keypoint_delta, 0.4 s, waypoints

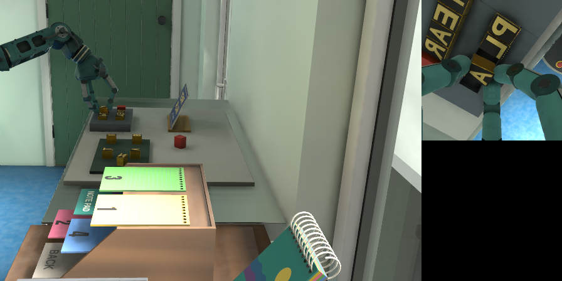R -327 455 1592, 18 98 1, -98 18 -9, 19, tips 0 -32 153, 9 5 153, -9 5 153. Camera 517, 2 33 95, 100 -5 0

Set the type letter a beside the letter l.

R503503500476506497503499500t500513496i494496497m507496497
